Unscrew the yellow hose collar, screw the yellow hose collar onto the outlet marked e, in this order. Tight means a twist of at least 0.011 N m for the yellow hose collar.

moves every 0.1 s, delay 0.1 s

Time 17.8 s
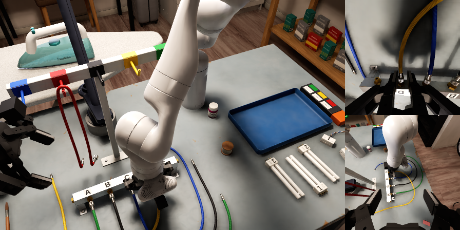C547 R445609324565575515522501402085e367518379 L483682356493597525408504460021e525546375

L501500500492500519500
L502500500492500518500e560511511
L501500501493499518500e563518510
L501500501493499519500e565524511
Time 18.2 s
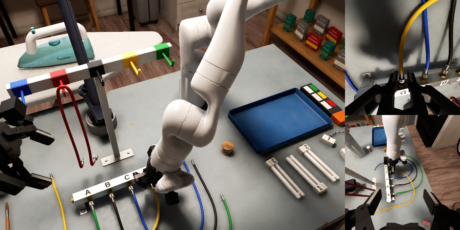C547 R445609324565575515522501402085e367518379 L483682356467594514411475462021e547547380

L502500500492500519500
L501500500492500519500
L501501500492500519500
L501501500492499519500
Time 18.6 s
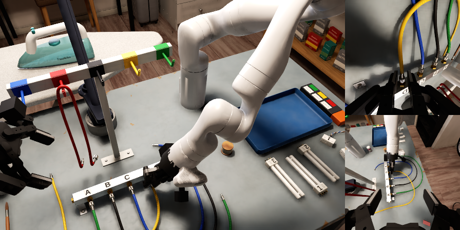C547 R445609324565575515522501402085e367518379 L484682356443582503422448466021e574559385

L501500500492499519500
L501501501493500518500
L501501500493500518500
L500500499493500517500
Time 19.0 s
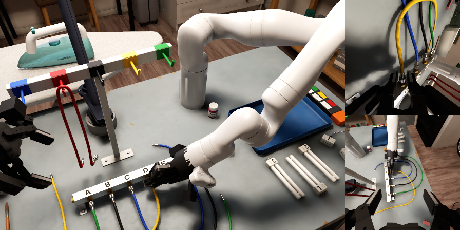C547 R445609324565575515522501402085e367518379 L484682356423564494439425473021e600585394

L500500499495499511500
hold
L500500501500500501500
L500500500500500500487
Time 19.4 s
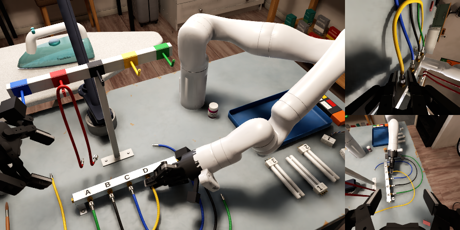C547 R445609324565575515522501402085e367518379 L484682356414550490453414479021e611605403

L500500500
hold
hold
hold
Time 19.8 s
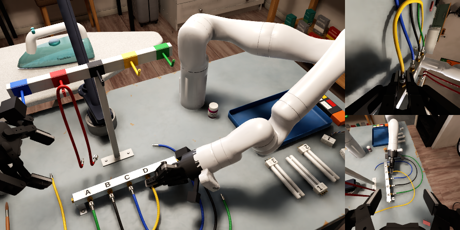C547 R445609324565575515522501402085e367518379 L484682356414550490453414479012e611605403

hold
L500500500500500500495
hold
hold
L499500500504500493500
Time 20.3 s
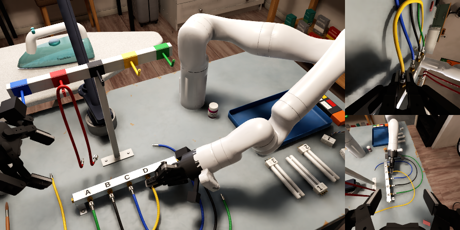C547 R445609324565575515522501402085e367518379 L484682356414550490453414479012e611605403

L499500500507500485500
L499500500508501482500
L499500500508501482500
L499500500508500482500
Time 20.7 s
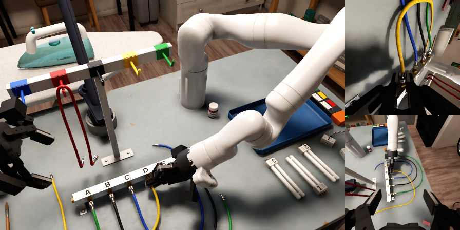C547 R445609324565575515522501402085e367518379 L484682356424565495439426472012e599584394

L499500500508500482500
L498500500507500483500
L498500500507500483500e439461486
L498500500507501483500e439469488
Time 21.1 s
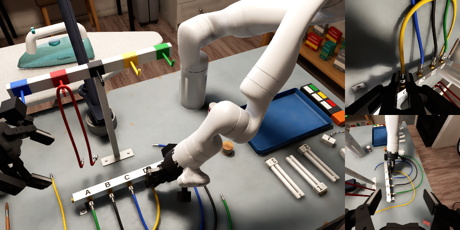C547 R445609324565575515522501402085e367518379 L484682356444583504422449465012e572558385

L498500500507500483500e439475489
L498500500507500483500e441482490
L498500500507500482500e444488490
L498499500507500482500e448494489
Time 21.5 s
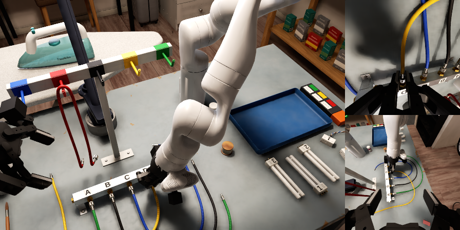C547 R445609324565575515522501402085e367518379 L484682356468594515411476460012e546547380

L497499500507500483500e451500489
L497500500507500484500
L497500500507500483500
L497500500508500483500
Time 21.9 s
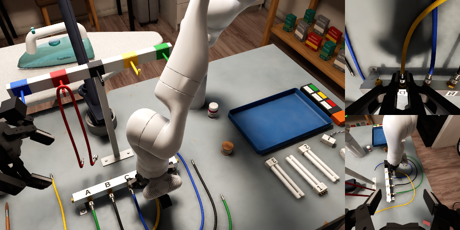C547 R445609324565575515522501402085e367518379 L484682356494596526409505459012e524547374

L497500500507500484510
L497500500504500491509
hold
L502501500500500500500
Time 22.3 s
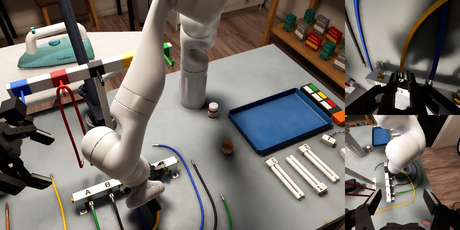C547 R445609324565575515522501402085e367518379 L482681356515592535413529461022e509552369

L500501501499500501500
L501500500497500507500
L501500500494500514500
L502499499492500518500
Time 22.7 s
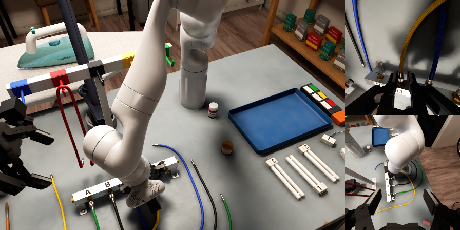C547 R445609324565575515522501402085e367518379 L483682356511594533411525461021e511551370

L501499500492500519500
L502499500492500518500
L501500500492500518500
L501500500492499519500
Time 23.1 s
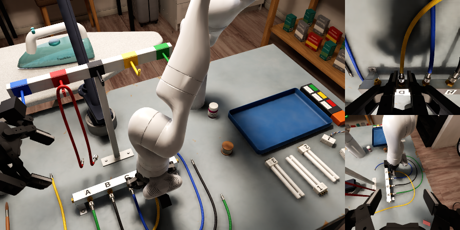C547 R445609324565575515522501402085e367518379 L483682356487597522408496460021e529545376

L502500500492499519500
L501501501492500519500
L501501500492500519500
L501500500492500519500
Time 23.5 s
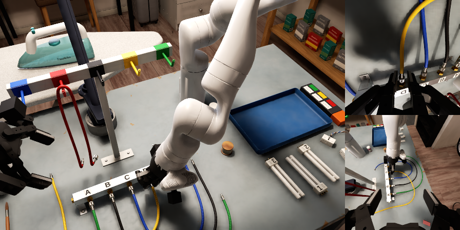C547 R445609324565575515522501402085e367518379 L483682356461591511413467462021e552548381

L502500500492499518500
L501501500493499519500
L501501500493500519500e570560519
L501500500492500519500
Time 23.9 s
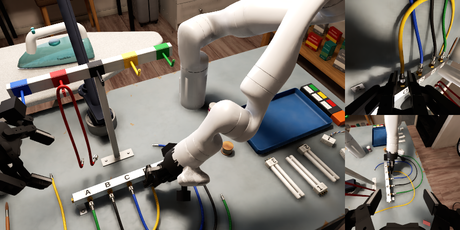C547 R445609324565575515522501402085e367518379 L484682356438578501426441467021e580564386

L500500500492500519500
L501501499492499518500
L501501500493499517500
L500500500495500511500
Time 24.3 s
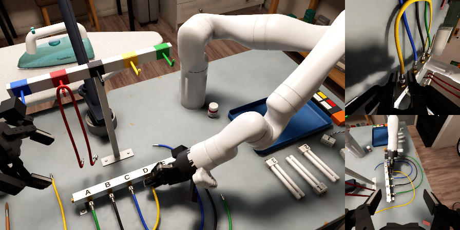C547 R445609324565575515522501402085e367518379 L484682356419558492445420476021e605593398

hold
hold
L500500500501500500487
hold
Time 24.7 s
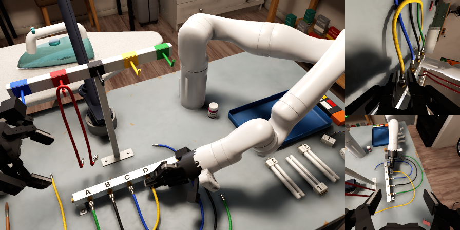C547 R445609324565575515522501402085e367518379 L484682356414550490453414480021e611605403

L500500500
hold
hold
hold
L500500500503500492495
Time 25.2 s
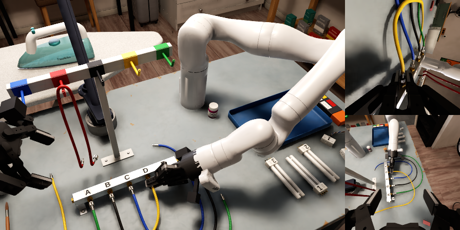C547 R445609324565575515522501402085e367518379 L484682356414550490453414479012e611605403

L499500500506500485500
L499500500508500482500
L499500500508500483500
L499500500508500483500
